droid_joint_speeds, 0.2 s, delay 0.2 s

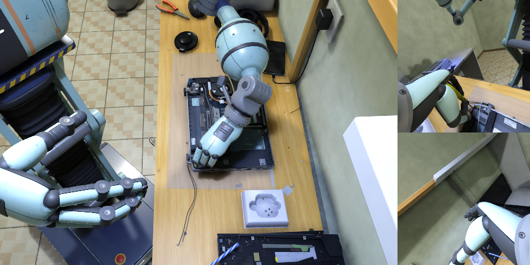R joints 63 36 -30 127 -118 72 -74, 506 -36 492, 7 94 -32, 99 -10 -8, 96, tips 15 -12 123, 21 106 124, 4 106 125, -13 107 122. L joints 46 59 -60 100 109 -64 -55, 446 213 79, -16 -15 -98, -13 98 -13, 6, tips 18 -31 106, 18 -62 108, 7 -43 74, -10 -40 66. Torso joints 488. Camera 707 -103 814, -36 41 -84, 74 67 1

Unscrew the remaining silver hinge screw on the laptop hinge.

[-0.01, 0.00, 0.00, -0.03, 0.01, -0.02, -0.03, 0.00, 0.000, 0.000, 0.000, 0.000, 0.000, 0.000, 0.000, 0.000, 0.000, 0.000, 0.000, 0.000, 0.01, -0.03, -0.01, -0.03, -0.01, -0.01, 0.00, 0.94, 0.000, 0.000, 0.000, 0.000, 0.000, 0.000, 0.000, 0.000, 0.000, 0.000, 0.000, 0.000, 0.000]
